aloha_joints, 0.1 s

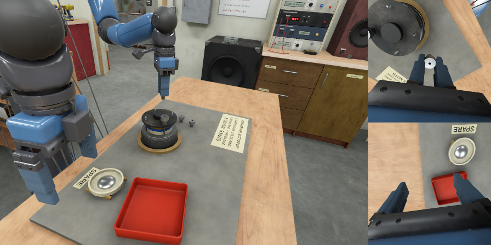R joints 35 16 100 0 -115 -35, 439 -464 1029, 0 0 -100, 0 100 0, 94. L joints -32 20 90 0 -109 62, 480 -35 1010, 0 -1 -100, -49 87 0, 22. Torso joints 825. Base. Camera 655 -673 1287, -12 84 -52, 98 18 7
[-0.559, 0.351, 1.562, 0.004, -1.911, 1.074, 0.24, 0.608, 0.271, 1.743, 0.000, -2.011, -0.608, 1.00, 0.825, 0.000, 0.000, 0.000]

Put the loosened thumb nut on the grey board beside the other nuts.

[-0.472, 0.307, 1.575, 0.005, -1.882, 0.691, 0.00, 0.607, 0.271, 1.742, 0.000, -2.011, -0.608, 1.00, 0.825, 0.000, 0.000, 0.000]
